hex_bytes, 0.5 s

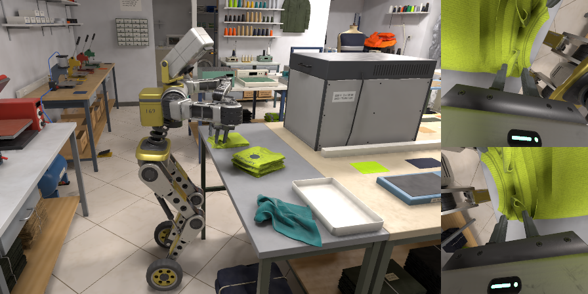R 10 558 1448, -15 99 3, 94 13 32, 32. L -25 557 1562, -11 99 -10, -94 -14 -32, 30. Base. Camera 1457, 1 38 93, 100 -2 0

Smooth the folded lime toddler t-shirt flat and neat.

8026F48268D17F6813B987FD90983074B8017F2B8F800800800
